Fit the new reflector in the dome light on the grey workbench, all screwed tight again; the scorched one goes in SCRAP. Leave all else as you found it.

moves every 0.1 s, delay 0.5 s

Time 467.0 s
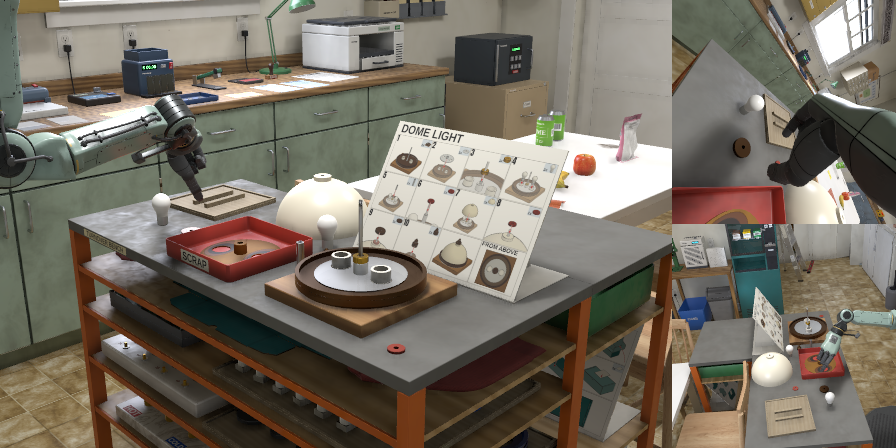C518 R417616685525590535456478587035t520519649i520593650m508553589r487548579e358574582

R486500513502482494500
R486500513502482494500
R487500513502483495500
R487500513501483495500
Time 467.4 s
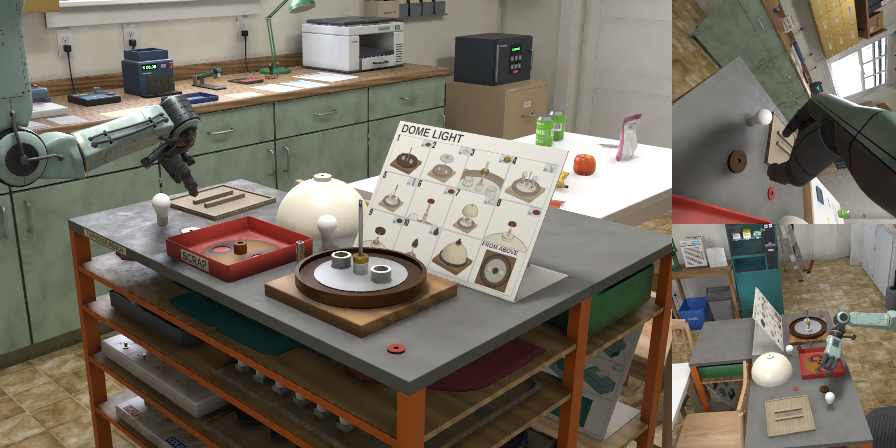C518 R410616692522587544432481571035t520519649i520593650m508553589r487548579e362574586

R486500513501482494500
R486500513502482494500
R487500513502483495500
R487500513502483495500
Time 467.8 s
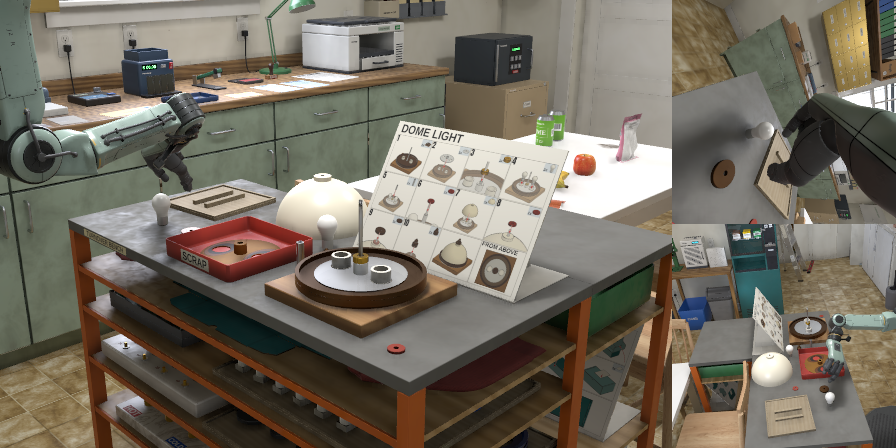C518 R405616697518584552416486552035t520519649i520593650m508553589r487548579e367574592

R489505511502485495500
R492512508501490497500
R496511504500495499500
hold
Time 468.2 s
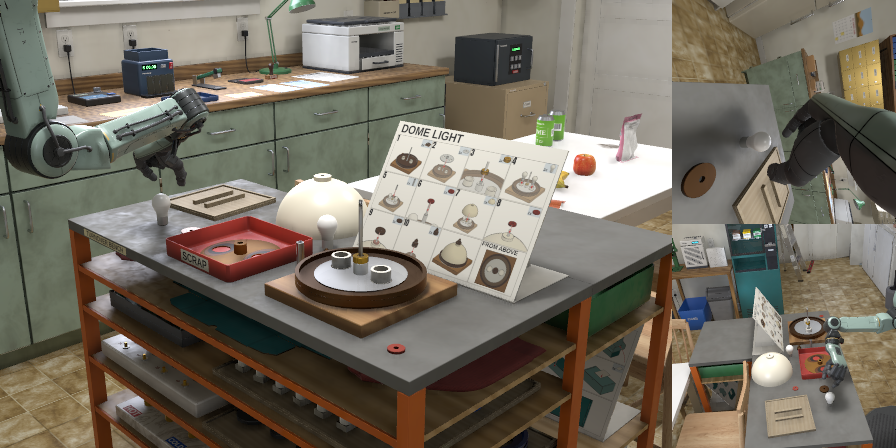C518 R398616703511581558404494527035t520519649i520593650m508553589r487548579e371573599

hold
R500500499500500500500
hold
hold
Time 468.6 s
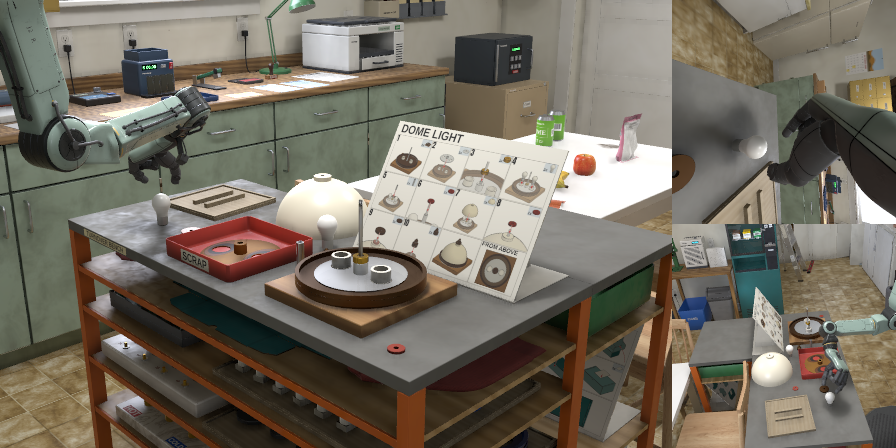C518 R394620708504579561400500508035t520519649i520593650m508553589r487548579e374573604

hold
hold
hold
hold
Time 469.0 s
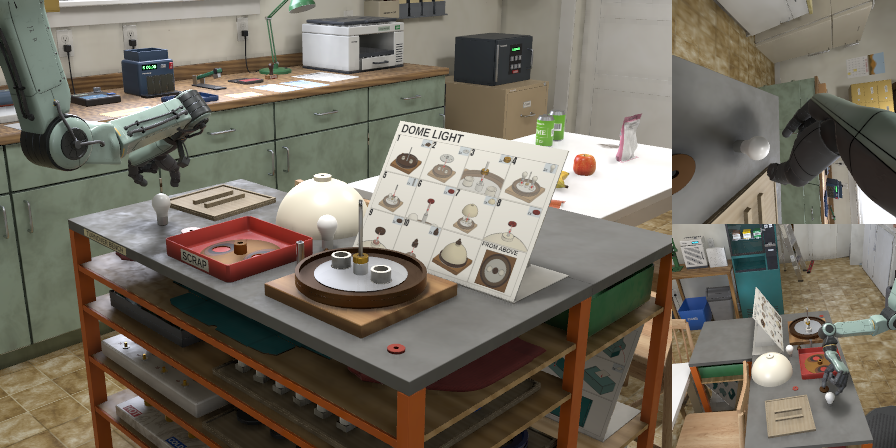C518 R394620708504579561400500507035t520519649i520593650m508553589r487548579e374573604

R500513500
R500526500
R500527500
R500523500
R500513500500500499500
R500504500
hold
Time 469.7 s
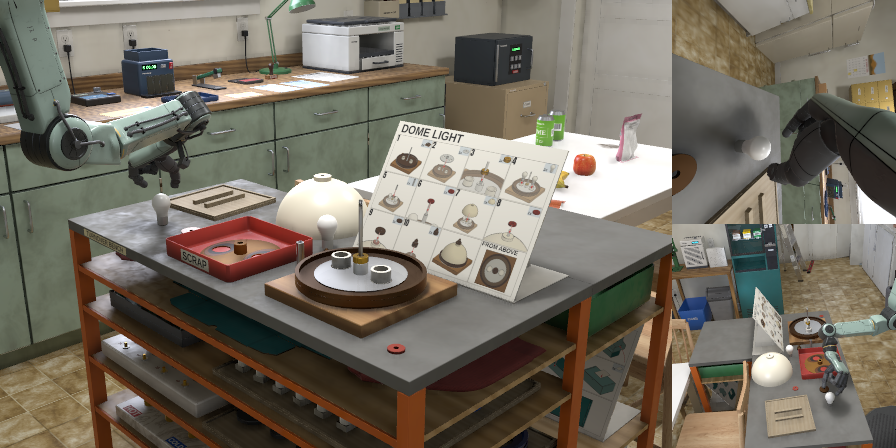C518 R393626708504579561400499507035t520519649i520593650m508553589r487548579e374572604

Rt500503500i500498500
Rt500506500i500494500
Rt500509500i500491500
Rt500511500i500489500
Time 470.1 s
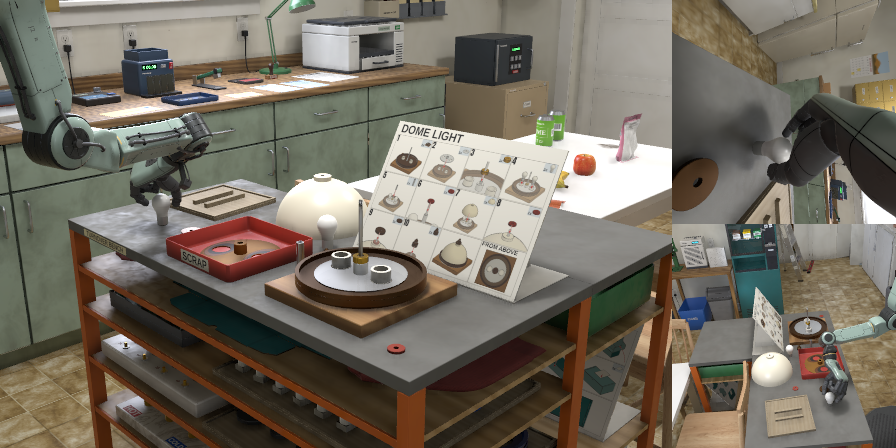C518 R394632708504579561400500507035t520519649i520593650m508553589r487548579e374572604

Rt500502500i500497499
Rt501506499i501493498m500500497r500500498
Rt501510498i502489497m500500496r500500496
Rt501512498i501489498
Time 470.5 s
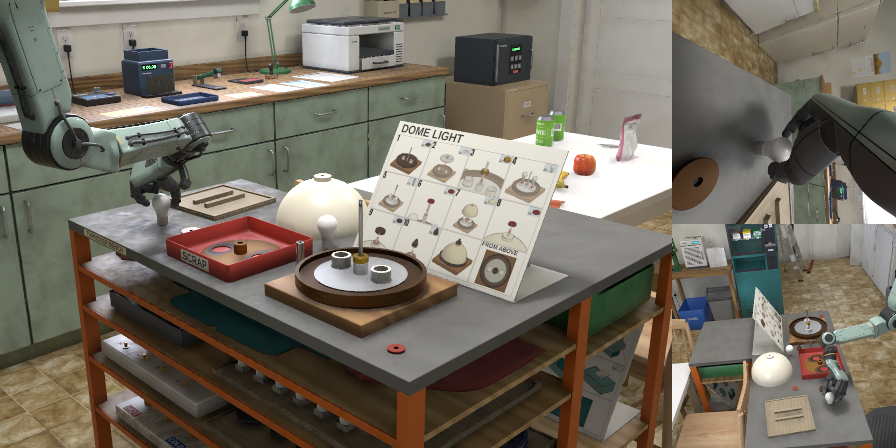C518 R393632708505579561400500507026t520525649i520587650m508553589r487548579e374572604

Rt500513497i501488498m500500496r500500496
Rm500500496r500500497
Rr500500497
Rt501512498m500500496r500501497
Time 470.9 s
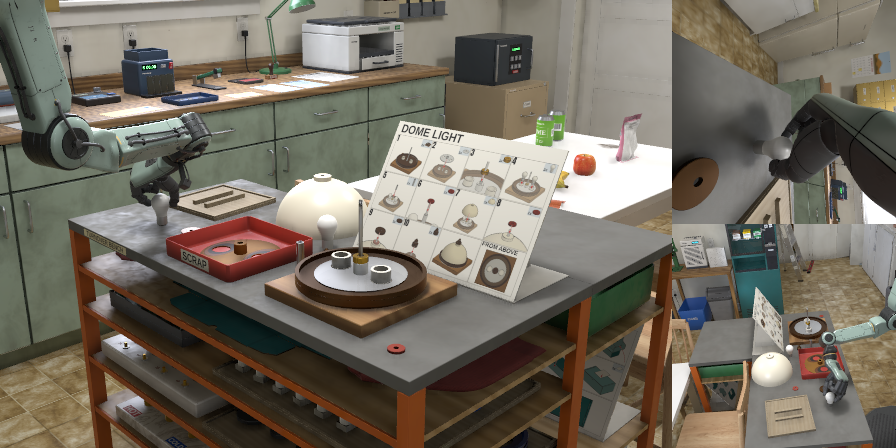C518 R393632708505579561400500507024t520526649i520585650m508553586r487548577e374572604

hold
R500497500i502487498m500500496r500501497
R501484499
R504470496m500501497r500501497
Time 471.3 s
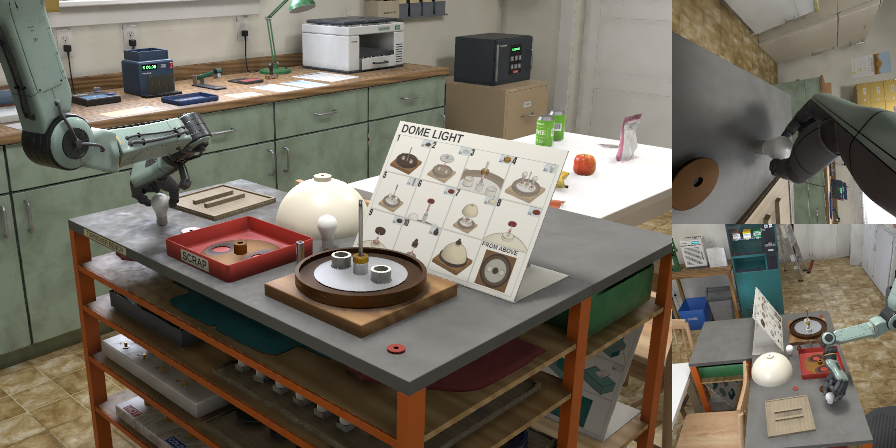C518 R393632708505579561400500507023t519527648i520585650m508553582r487548573e374572604

R513465487500504500500
R523468477500508500500
R532480469500511500500r500502499
R536492465500512500500
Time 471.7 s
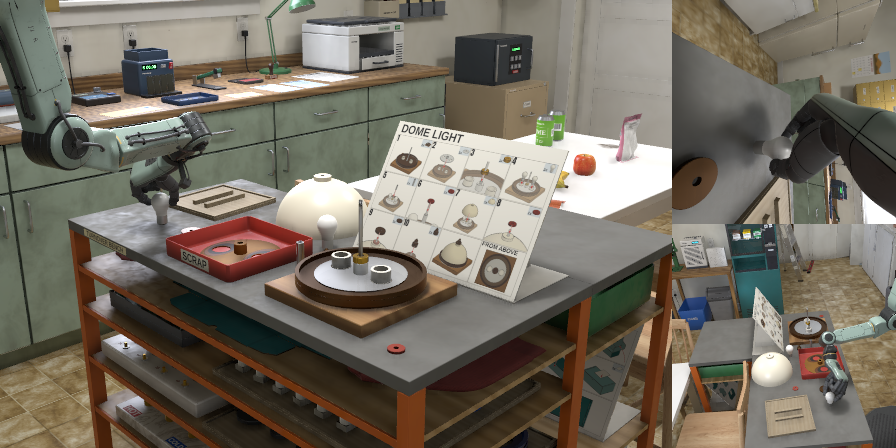C518 R394629708505579561400500507023t519527649i520585650m508553578r487550570e374573604

R538497464500512500500
R539498464500512500500
R539498464500513500500
R539498463499513500500
